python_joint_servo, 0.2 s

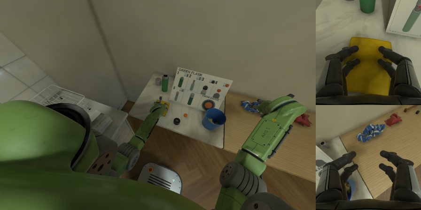R joints 20 -19 88 49 145 88 -105, 610 -430 291, 60 -37 -71, -53 -85 0, 56, tips 18 -36 147, 18 36 146, -18 35 146, -18 -35 146. L joints -6 -20 47 61 -2 -51 125, 611 183 28, 70 10 -70, 15 -99 0, 45, tips 18 31 147, 18 -31 146, -18 -29 146, -18 33 147. Torso joints 739. Base. Camera 104 23 795, 54 20 -82, 35 -94 0
right.servo_j([0.350, -0.340, 1.541, 0.863, 2.538, 1.538, -1.829])
right.gripper.move(0.056)
right.move_thumb(0.018, -0.036, 0.147)
right.move_index(0.018, 0.036, 0.146)
right.move_middle(-0.018, 0.035, 0.146)
right.move_ring(-0.018, -0.035, 0.146)
left.servo_j([-0.112, -0.357, 0.828, 1.060, -0.026, -0.898, 2.185])
left.gripper.move(0.045)
left.move_thumb(0.018, 0.031, 0.147)
left.move_index(0.018, -0.031, 0.146)
left.move_middle(-0.018, -0.029, 0.146)
left.move_ring(-0.018, 0.033, 0.147)
torso.move(0.739)
base.move(0.000, 0.000, 0.000)

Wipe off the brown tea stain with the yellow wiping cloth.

right.servo_j([0.351, -0.343, 1.543, 0.866, 2.538, 1.540, -1.831])
right.move_thumb(0.018, -0.036, 0.146)
right.move_index(0.018, 0.036, 0.147)
right.move_middle(-0.018, 0.036, 0.147)
right.move_ring(-0.018, -0.036, 0.147)
left.servo_j([-0.154, -0.515, 0.860, 1.176, -0.066, -0.909, 2.246])
left.move_index(0.018, -0.031, 0.147)
left.move_middle(-0.018, -0.031, 0.146)
